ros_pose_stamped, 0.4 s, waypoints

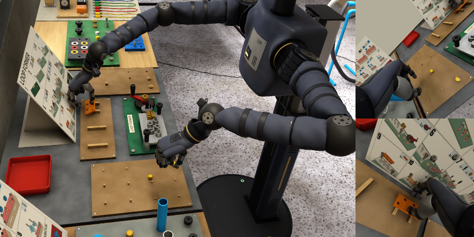R 724 -126 33, -21 0 -98, 98 0 -21, 31, tips 15 23 124, 24 69 125, 7 70 125, -10 40 66, -21 39 59. L 483 334 113, 0 0 -100, -98 19 0, 16, tips 15 -25 124, 15 -68 126, 7 -43 73, -10 -40 66, -21 -39 59. Base. Camera 685 1108 890, -21 -77 -60, -97 21 8
right_pose: {position: {x: 0.7236, y: -0.1264, z: 0.0332}, orientation: {x: -0.705, y: -0.702, z: 0.074, w: 0.074}}
right_gripper: {position: 0.0310}
right_thumb: {thumb_x: 0.0151, thumb_y: 0.0235, thumb_z: 0.1241}
right_index: {index_x: 0.0236, index_y: 0.0694, index_z: 0.1253}
right_middle: {middle_x: 0.0066, middle_y: 0.0696, middle_z: 0.1250}
right_ring: {ring_x: -0.0098, ring_y: 0.0401, ring_z: 0.0656}
right_little: {little_x: -0.0214, little_y: 0.0391, little_z: 0.0592}
left_pose: {position: {x: 0.4827, y: 0.3335, z: 0.1127}, orientation: {x: -0.638, y: 0.770, z: 0.002, w: 0.000}}
left_gripper: {position: 0.0157}
left_thumb: {thumb_x: 0.0150, thumb_y: -0.0250, thumb_z: 0.1240}
left_index: {index_x: 0.0153, index_y: -0.0685, index_z: 0.1255}
left_middle: {middle_x: 0.0067, middle_y: -0.0428, middle_z: 0.0735}
left_ring: {ring_x: -0.0097, ring_y: -0.0402, ring_z: 0.0659}
left_little: {little_x: -0.0211, little_y: -0.0394, little_z: 0.0592}
base: {forward: 0.0000, left: 0.0000, turn_left: 0.000}

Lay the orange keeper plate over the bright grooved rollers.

right_pose: {position: {x: 0.7074, y: -0.1271, z: 0.0262}, orientation: {x: -0.708, y: -0.698, z: 0.077, w: 0.077}}
right_gripper: {position: 0.0345}
right_thumb: {thumb_x: 0.0154, thumb_y: 0.0216, thumb_z: 0.1248}
right_index: {index_x: 0.0236, index_y: 0.0714, index_z: 0.1253}
right_middle: {middle_x: 0.0066, middle_y: 0.0716, middle_z: 0.1250}
right_ring: {ring_x: -0.0098, ring_y: 0.0401, ring_z: 0.0666}
right_little: {little_x: -0.0214, little_y: 0.0391, little_z: 0.0595}
left_pose: {position: {x: 0.4826, y: 0.3334, z: 0.1128}, orientation: {x: -0.638, y: 0.770, z: 0.003, w: 0.000}}
left_gripper: {position: 0.0158}
left_thumb: {thumb_x: 0.0152, thumb_y: -0.0252, thumb_z: 0.1240}
left_index: {index_x: 0.0152, index_y: -0.0681, index_z: 0.1255}
left_middle: {middle_x: 0.0066, middle_y: -0.0429, middle_z: 0.0730}
left_ring: {ring_x: -0.0098, ring_y: -0.0401, ring_z: 0.0658}
left_little: {little_x: -0.0217, little_y: -0.0395, little_z: 0.0587}
